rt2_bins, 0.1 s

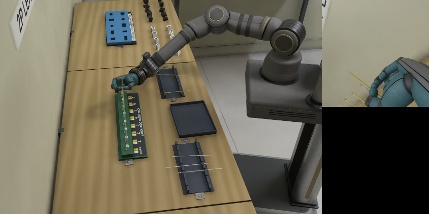R 601 279 930, -28 95 15, 96 28 -4, 0, tips 15 33 90, 16 42 91, 6 37 53. Base. Camera 323 1222 1647, 12 -77 -63, -99 -16 0

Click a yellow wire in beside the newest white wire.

0 128 129 127 129 129 128 255 128 128 128 128 128 128 128 128 128 128 128 128
